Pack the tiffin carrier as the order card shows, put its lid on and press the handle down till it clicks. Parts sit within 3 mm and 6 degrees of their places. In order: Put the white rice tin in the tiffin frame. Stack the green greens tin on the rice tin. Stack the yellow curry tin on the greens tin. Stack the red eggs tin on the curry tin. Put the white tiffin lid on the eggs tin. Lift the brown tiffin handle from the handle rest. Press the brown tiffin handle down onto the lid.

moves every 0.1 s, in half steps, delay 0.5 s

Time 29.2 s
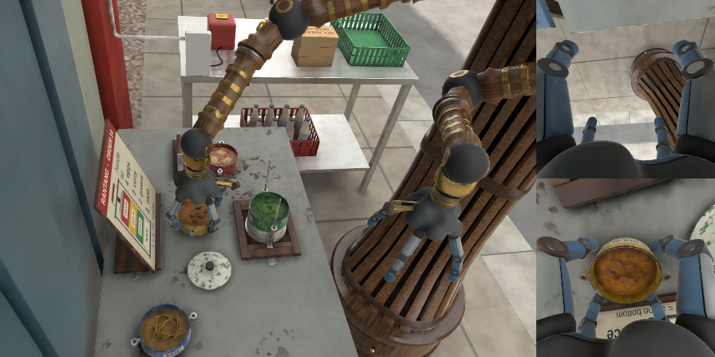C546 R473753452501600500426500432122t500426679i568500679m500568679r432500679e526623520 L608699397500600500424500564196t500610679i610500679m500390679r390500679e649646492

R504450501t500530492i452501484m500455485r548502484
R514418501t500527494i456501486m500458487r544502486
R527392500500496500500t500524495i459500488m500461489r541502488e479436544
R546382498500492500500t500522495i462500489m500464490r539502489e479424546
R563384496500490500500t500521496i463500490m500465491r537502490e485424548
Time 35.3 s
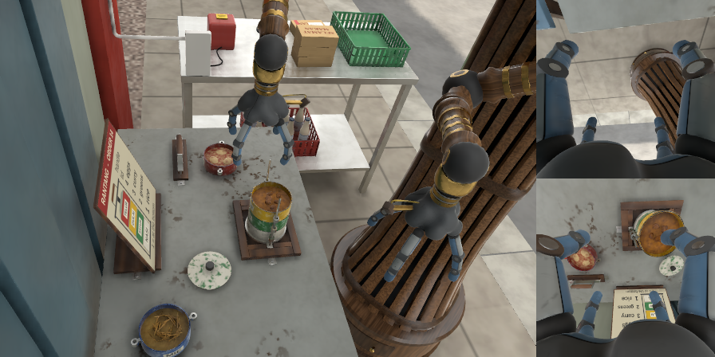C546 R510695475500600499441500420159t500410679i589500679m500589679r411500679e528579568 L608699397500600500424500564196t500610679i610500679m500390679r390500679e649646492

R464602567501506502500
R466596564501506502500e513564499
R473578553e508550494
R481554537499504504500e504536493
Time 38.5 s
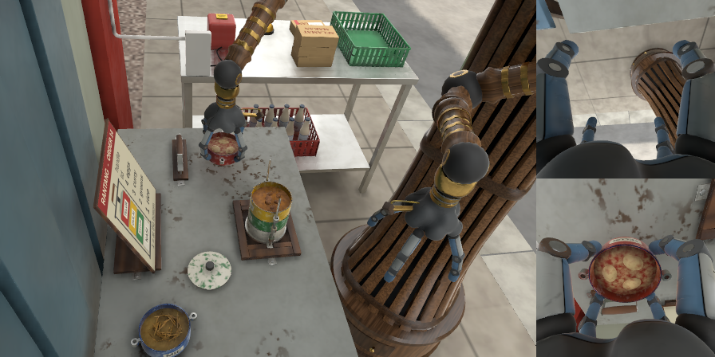C546 R487735514499600500433500426113t500432678i566499678m500565678r434499678e539604579 L608699397500600500424500564196t500610679i610500679m500390679r390500679e649646492

R545400432500494498500e481450475
R548408427e480454473
R553428414500496500500t500520497i465500492m501467492e472472452
R560454403500494500500e465488438
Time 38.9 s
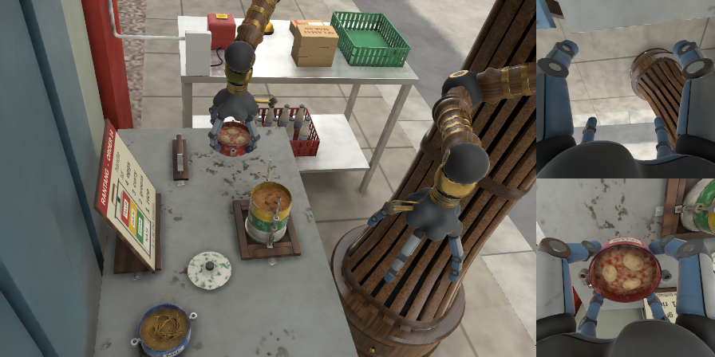C546 R495714500499600500436499423113t500432678i567499678m500565678r434499679e536589580 L608699397500600500424500564196t500610679i610500679m500390679r390500679e648646491

R563474398500494498500e462504425
R566490396499494498500e462516419
R565498400498494500500e466522416
R558498411e471518421
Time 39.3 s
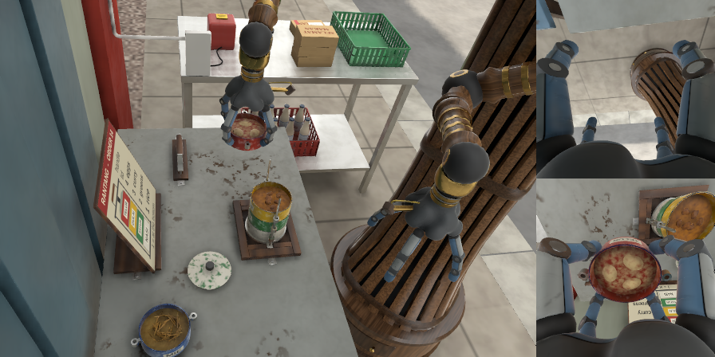C546 R504694485499600500438500421113t500432678i567499678m500565678r434499678e532577575 L608699397500600500424500564196t500610679i610500679m500390679r390500679e649646492

R544512434500496500500
R530528462
R514536483
R507538496
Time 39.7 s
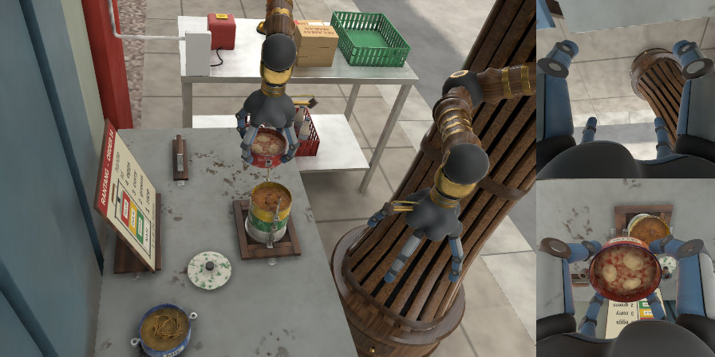C546 R518690463500600500442500419113t500432678i567499679m500565678r434499679e525577560 L608700397500600500424500564196t500610679i610500679m500390679r390500679e649646492

R504526501m501468492r534503491
R502510500
hold
R504496499
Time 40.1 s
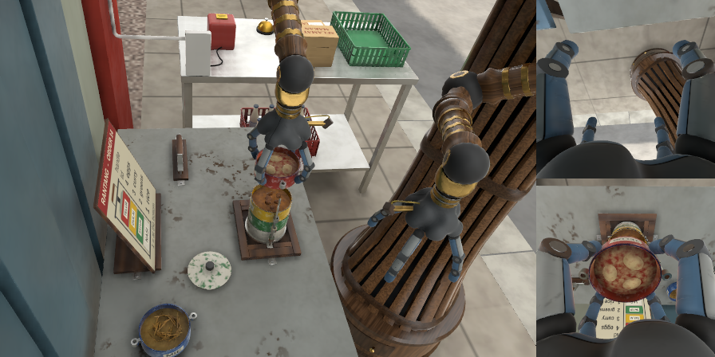C546 R526695450500600501444500417112t500432678i567499679m500565678r434499679e520582546 L608699397500600500424500564196t500610679i610500679m500390679r390500679e649646492

hold
Ri466500492r533504492
hold
R502498500500498500500
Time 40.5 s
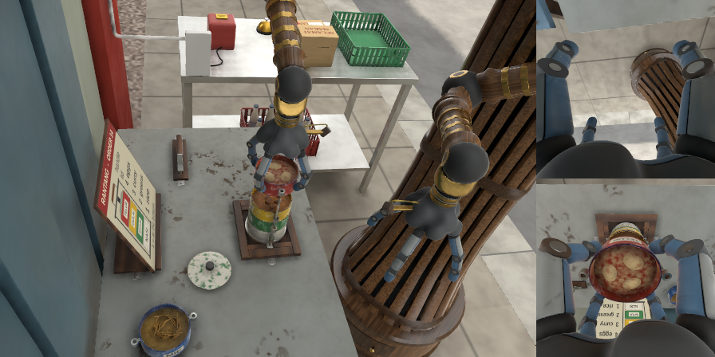C546 R526700450500600500444500417112t500432678i567499679m500565678r434499678e520587544 L608699397500600500424500564196t500610679i610500679m500390679r390500679e649646492

R500504498
R502512499500498500500
R504520499e499512494
R504530501e500516492
R502538500
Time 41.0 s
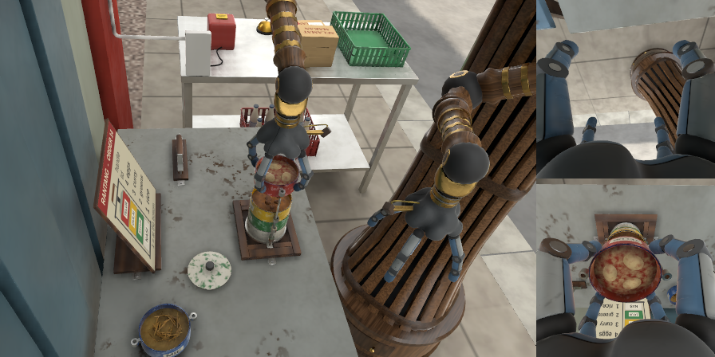C546 R526700450500600500444500417112t500432678i567499679m500565678r434499679e520587544 L608699397500600500424500564196t500610679i610500679m500390679r390500679e649646492

R502542500
R504540501
R504530501
R504518501
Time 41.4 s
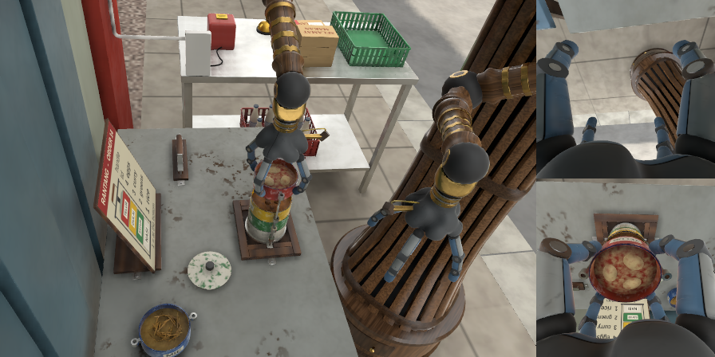C546 R526704450500600500445500416112t500432678i567499679m500565678r434499679e520589543 L608699397500600500424500564196t500610679i610500679m500390679r390500679e649646492

R504506501
hold
hold
R502498500t500514498i474500495m501476495r525503495
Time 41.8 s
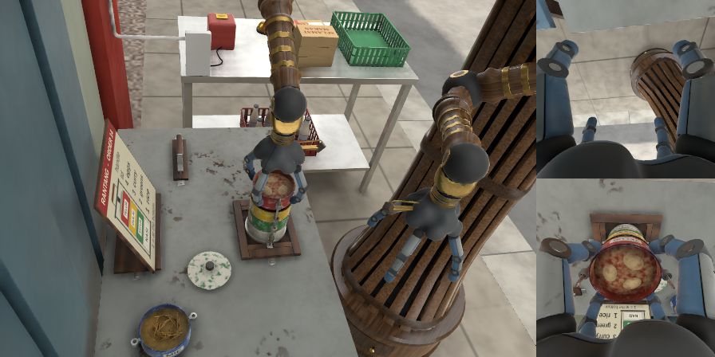C546 R526714450500600500445501416112t500432678i567499679m501565678r434499679e520595542 L608699397500600500424500564196t500610679i610500679m500390679r390500679e649646492

Rt500505499i491500499m500492499r509501499
Rt500499500i501500500m500501500r499500500
R504496499t500499500i501500500m500501500r499500500
Rt500499500i501500500m500501500r498500500
R502494500t500498500i501500500m500501500r498500500
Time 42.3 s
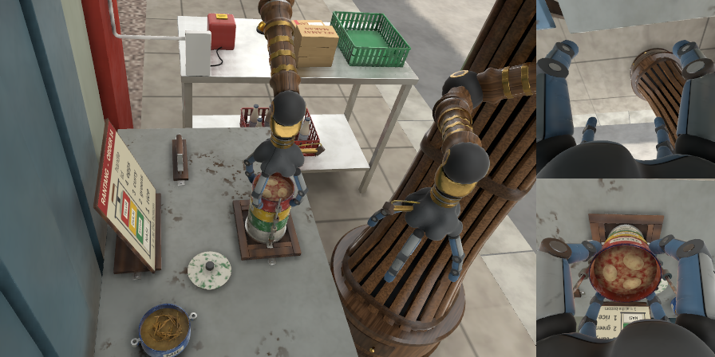C546 R526716450500600500445500416112t500432678i567499679m501565678r434499679e520597541 L608699397500600500424500564196t500610679i610500679m500390679r390500679e649646492

R502476500t500495500i505500500m500506500r494500500e498484501
R504454501i505501500m500507500e497472505
R504432501t500498500i503501500m499505500r496501500e496458509
R502422500e497452514
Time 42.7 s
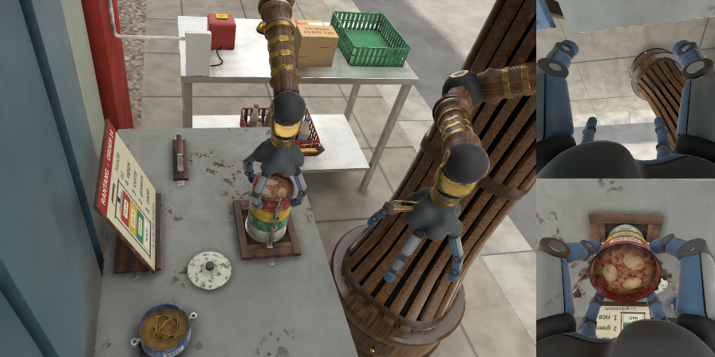C546 R526716450500600500445500416117t500430678i570499679m501567679r432499679e520597541 L608699397500600500424500564196t500610679i610500679m500390679r390500679e649646492

R502434500e498458510
R504456499
R502478499
hold
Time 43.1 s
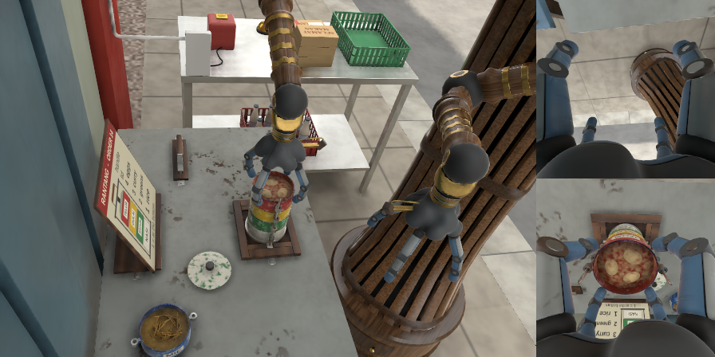C546 R526709450500600500445500416127t500425678i574499679m501573679r427499679e520593542 L608700397500600500424500564196t500610679i610500679m500390679r390500679e649646492

R502498500
hold
R500496498t500504500i497500500m500497500r503500500
R488492483t500509500i491500500m500491500r508500500
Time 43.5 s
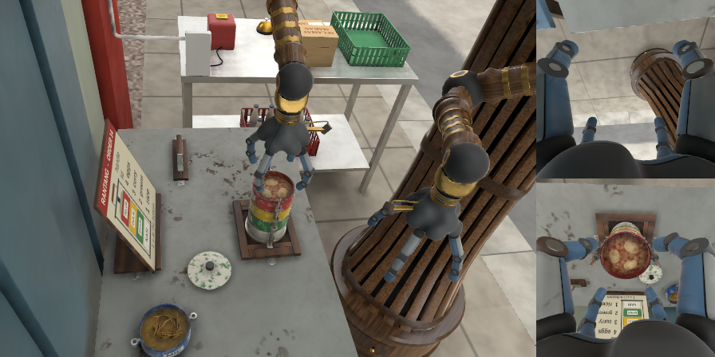C546 R526697450500600500445500416128t500425678i574500679m500573679r427500679e520585544 L608699397500600500424500564196t500610679i610500679m500390679r390500679e649646492

R467486464t500512500i488500500m500488500r512500500
R445490438t500512500i488500500m500488500r512500500e489506444
R425498417500502500500t500512500i488500500m500488500r512500500e486510419
R417510407t500511500i488500500m500488500r512500500e489522407
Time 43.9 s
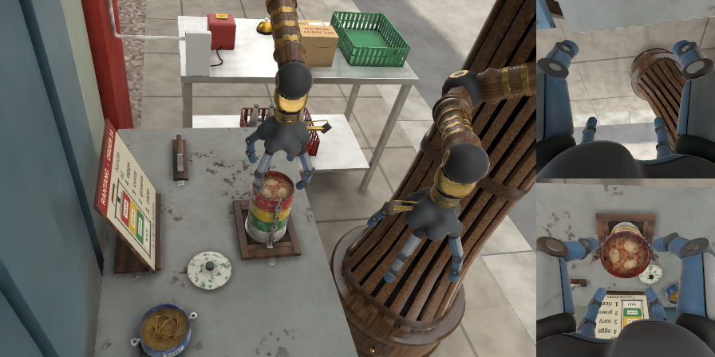C546 R525697450500600500445500416128t500426678i574500679m500573679r427500679e520584544 L608699397500600500424500564196t500610679i610500679m500390679r390500679e649646492

R417524406t500511500i488500500m500488500r512500500e495538406
R430556422t500511500i488500500m500488500r512500500e502554412
R445590438497502503500t500503500i495500499m500496499r505500499e510570416
R454608450t500513496i480500494m500481494r520500494e516580422
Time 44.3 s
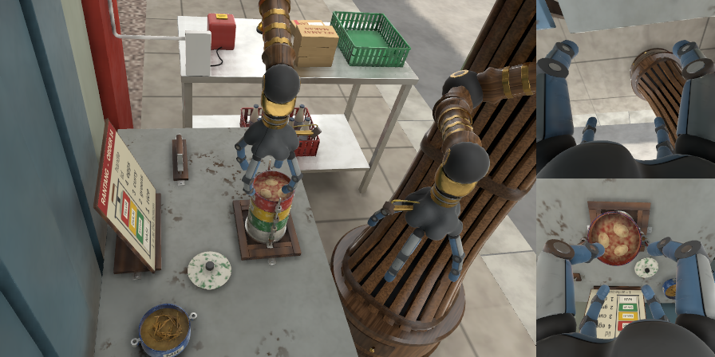C546 R516695439500600500445501416101t500440679i562500679m500561679r439500679e518584537 L608699397500600500424500564196t500610679i610500679m500390679r390500679e649646492

R461614458t500503500i496500500m500497500r503500500e524582424
R464616461t500507498i490500497m500490497r510500497e531584419
R469612464t500516494i479500491m500478491r521500491e538582417
R481594477499502504500t500497501i505500502m500505502r495500502
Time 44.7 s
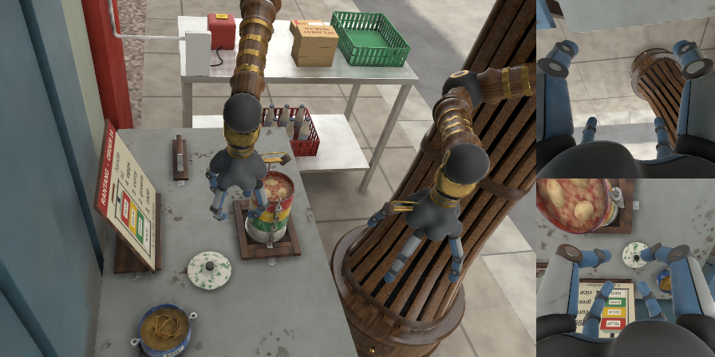C546 R499705421502600501444502417072t500454679i547500679m500546679r453500679e517592517 L608700397500600500424500564196t500610679i610500679m500390679r390500679e649646492

R492570490t500492504m500512505
R499540498
R502516500
R504502501
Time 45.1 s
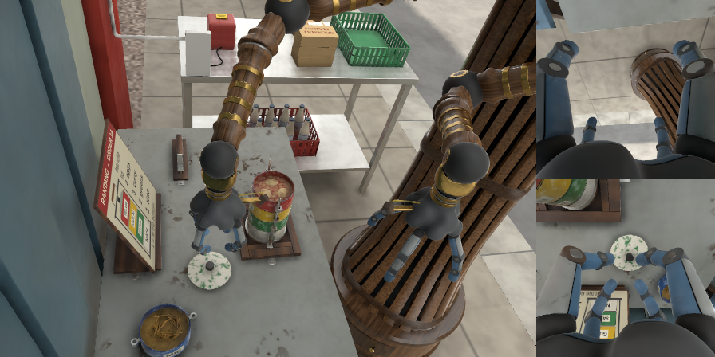C546 R490730411502600500444501417054t500462676i536500676m500536676r464500676e522609499 L608699397500600500424500564196t500610679i610500679m500390679r390500679e649646492

Rt500499500
hold
hold
R502514500t500506500i495500500m500495500r505500500
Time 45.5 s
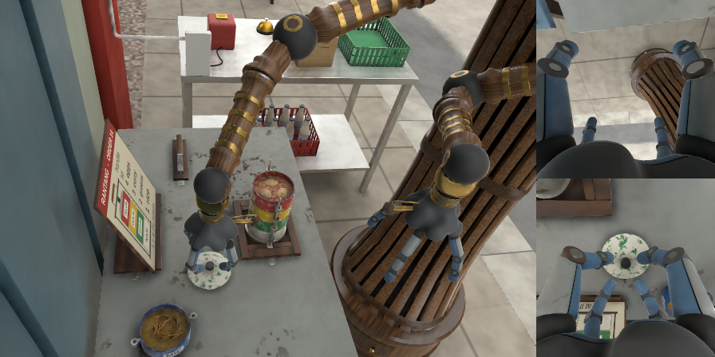C546 R487743408501600500443501418064t500458679i542500678m500542678r458500678e528620489 L608699397500600500424500564196t500610679i610500679m500390679r390500679e649646492

R501532502t500512500i489500500m500489500r511500500
R504542501t500512500i488500500m500488500r512500500
R502540500500498502500t500512500i488500500m500488500r512500500
R502528500t500512500i488500500m500488500r512500500
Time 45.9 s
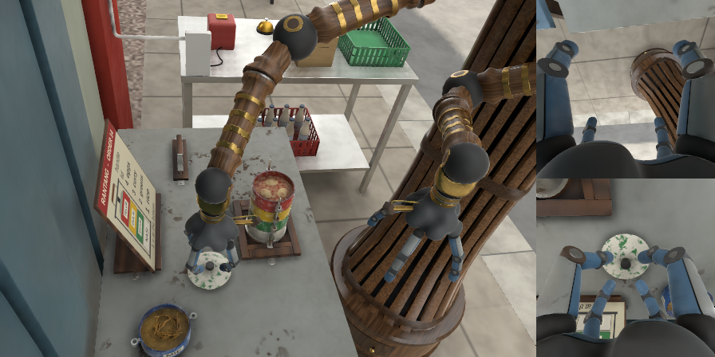C546 R487744408500600500443500418065t500457679i543500679m500542679r457500679e528621489 L608699397500600500424500564196t500610679i610500679m500390679r390500679e649646492

R502512500t500511500i488500500m500488500r512500500
R503504503t500506500i494500500m500495500r505500500
Rt500501500i494500500m500494500r506500500
R504506501t500510494i486500492m500485492r514500492
